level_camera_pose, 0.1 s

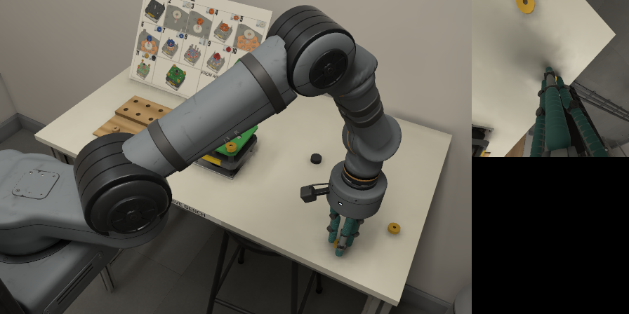R 221 761 542, 0 100 0, 71 0 -70, 24. Base. Camera 781, 0 69 73, 100 0 0
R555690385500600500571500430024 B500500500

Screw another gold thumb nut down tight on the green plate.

R553684389500600500579500439018
